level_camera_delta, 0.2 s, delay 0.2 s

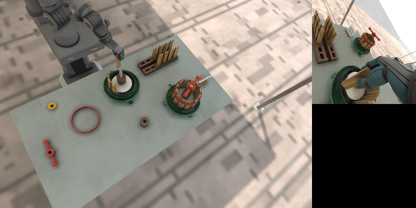R -99 784 589, -1 100 2, 86 1 -50, 7, tips 13 30 104, 20 50 105, 5 49 105. Base. Camera 1775, 12 92 38, 99 -13 0

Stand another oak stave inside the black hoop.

R456518457498491500493t501514495i499493498m500492496 B500500500
